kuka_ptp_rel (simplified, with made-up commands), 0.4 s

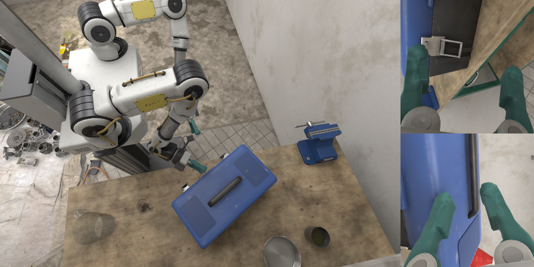R joints -7 77 -8 140 37 -97 -64, 322 -315 220, 76 -58 -29, 27 -11 96, 26. L joints 15 86 37 116 -45 -32 45, 327 -126 159, 21 -82 -52, -18 49 -85, 72. Torso joints 926. Camera 315 -476 949, 4 39 -92, 98 -19 -4

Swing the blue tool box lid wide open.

R: PTP_REL {A1 -3.93, A2 12.10, A3 8.55, A4 -15.33, A5 17.97, A6 -4.59, A7 -0.41}
L: PTP_REL {A1 10.20, A2 -8.36, A3 -3.04, A4 6.25, A5 4.55, A6 -2.90, A7 2.27}
